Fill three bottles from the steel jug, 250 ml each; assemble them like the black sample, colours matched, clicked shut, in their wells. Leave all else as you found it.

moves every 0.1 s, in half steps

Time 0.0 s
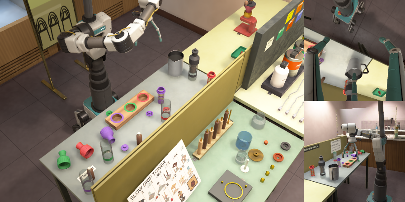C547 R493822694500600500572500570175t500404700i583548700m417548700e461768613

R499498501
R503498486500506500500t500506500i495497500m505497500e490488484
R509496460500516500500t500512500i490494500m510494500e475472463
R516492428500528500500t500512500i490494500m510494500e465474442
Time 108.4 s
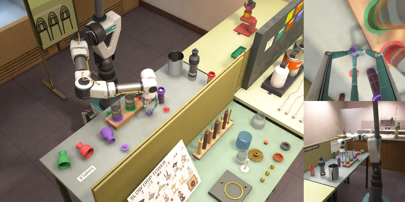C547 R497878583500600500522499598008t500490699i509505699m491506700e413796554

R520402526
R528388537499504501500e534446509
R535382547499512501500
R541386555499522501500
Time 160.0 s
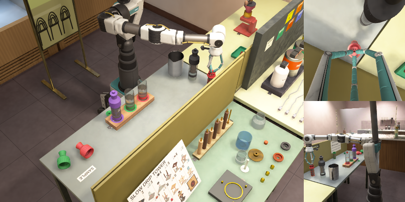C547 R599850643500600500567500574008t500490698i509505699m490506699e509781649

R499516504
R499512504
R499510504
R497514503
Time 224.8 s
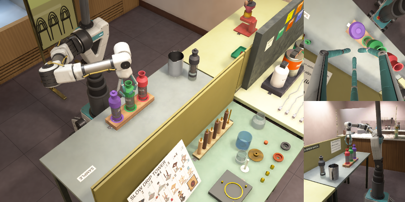C547 R465821562500600501554499584025t500480699i516509698m484509698e381760539

R483540378t500499501i502501501m498501501
R480544381497496500500i506504502m494503502
R478544381497496500500t500493502
R476546383499494499500
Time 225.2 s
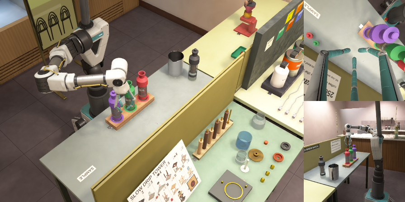C547 R462828541499600501551500586030t500478700i518511699m482511699e375766537

R476548383
R478550384497496500500
R478550384497496500500e484524496
R478550384497496500500
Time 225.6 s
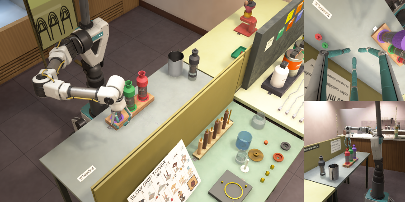C547 R458837520500600501549499587030t500478699i519511699m481511699e371772535

R476550383497496500500
R475552384497496500500
R476552385497496500500
R478552387
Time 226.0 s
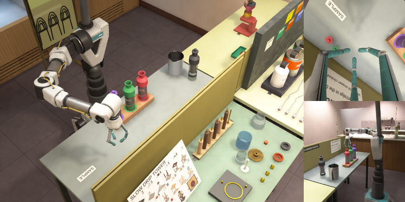C547 R454847500499600501547500588030t500478699i519511699m481511699e371776535

R479554385
R480558387
R482560388
R486566392
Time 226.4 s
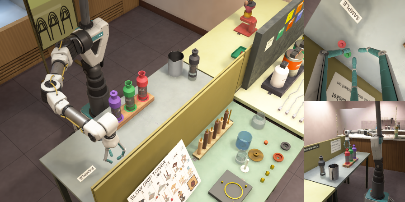C547 R450857480499600501547499588030t500478699i519511699m481511699e378782534

R488570400
R493568425
R494556452
R497536477
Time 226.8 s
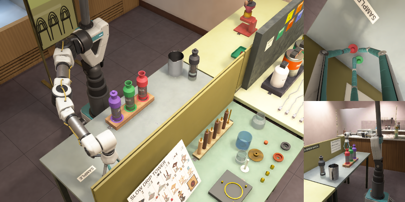C547 R449869467499600501547500588030t500478699i519511699m481511699e389789534

R499518493
R500506500499498499500
hold
hold
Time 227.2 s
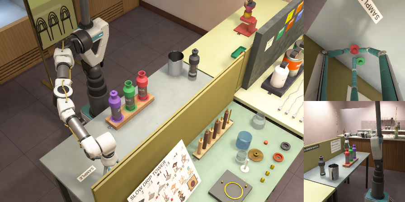C547 R449871466500600500546500589030t500478699i519511699m481511699e390791534

hold
hold
hold
hold
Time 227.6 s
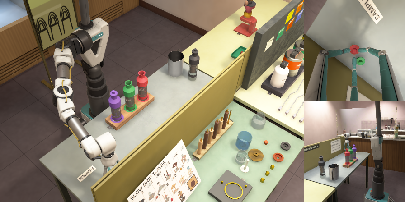C547 R449871466500600500546500589030t500478699i519511699m481511699e390791534

R497496506
hold
hold
hold
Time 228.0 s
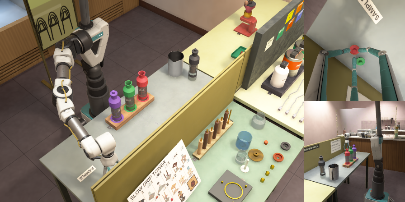C547 R449870466500600500546500589030t500478699i519511699m481511699e389791534

R500496506
hold
hold
R500512506
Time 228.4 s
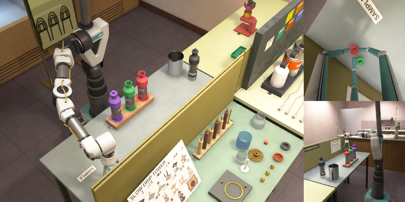C547 R449870466500600500546500589030t500478699i519511699m481511699e389790534

R500528506t500502500i498499500m502499500
R501538504t500508500i493496500m507496500
R501536504t500511500i490494500m510494500
R501522504t500502499i497498499m503499499
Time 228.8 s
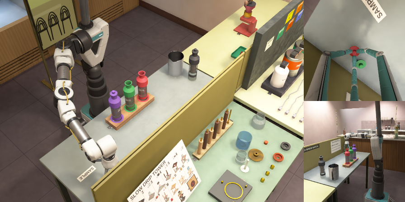C547 R449877466500600500546500589015t500486699i512507700m488507700e390793534

Rt500505498i492495497m508496497
Rt500510496i486492494m513492494
Rt500514496i484491494m516491494
Rt500512496
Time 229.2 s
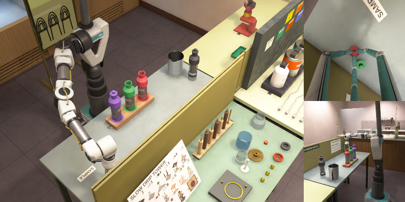C547 R449877466500600500546500589012t500487698i511506698m490506698e390794534

Ri484492494
Rm514490494
hold
R497486508
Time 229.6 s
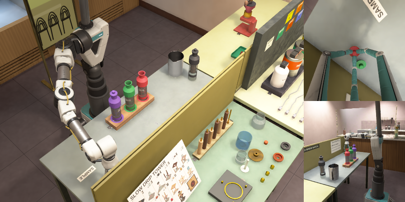C547 R449877466500600500546500589012t500487698i511506698m490506698e390794534

R497460514
R499432535
R503412568
R507414600e432446497
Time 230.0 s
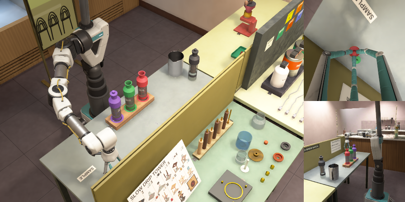C547 R450867473500600500546500589012t500487698i510507698m489505698e384789533

R514422619
R520432627i486490494m515492494
R525440630
R529444632
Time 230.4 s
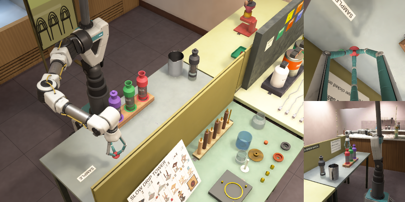C547 R453856493500600499546501589012t500487698i511506698m489506698e373781534

R534444630
R535444632
R536446630
R538446629e517474503
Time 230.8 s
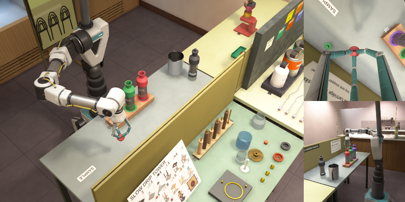C547 R459846515500600499546501589012t500487698i511506698m489506698e371777534

R539446627e524470504
R542446627e533466507
R542444627
R542446627
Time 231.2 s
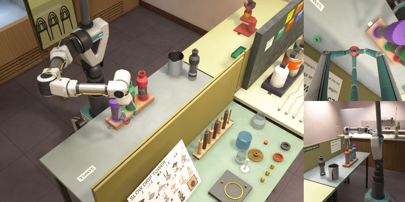C547 R466838537500600499546501589012t500487698i511506698m489506698e377770536

R544446626
R544444626
R541442626
R541442626
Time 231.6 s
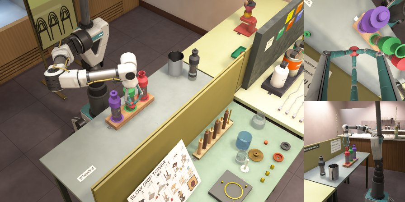C547 R474828558500600499546501589012t500487698i511506698m489506698e386765538

R539442627e565456526
R539444627
R536444627i486489494m515493494
R534444627
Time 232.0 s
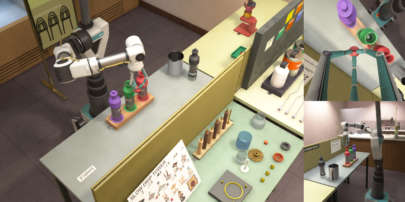C547 R480819579500600499546501589012t500487698i511506698m489506698e399756543

R531444627
R528448630
R524456634
R517474622
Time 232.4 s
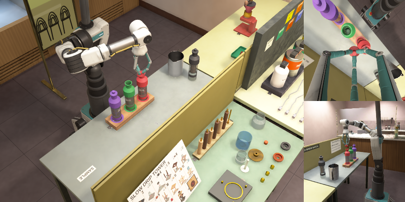C547 R485811601500600499546501589012t500487698i511506698m489506698e411749551

R510500595
R504516558
R501516530
R500508514
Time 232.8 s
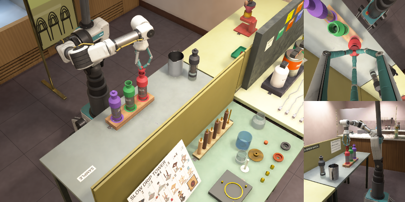C547 R486813611500600500546500589012t500487698i511506698m489506698e418747555

R499502507
hold
hold
hold
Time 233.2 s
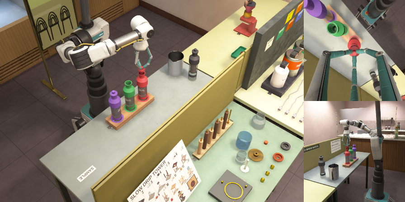C547 R486813612500600500546500589012t500487698i511506698m489506698e418747555

hold
hold
R501500501i485490494m514491495
hold
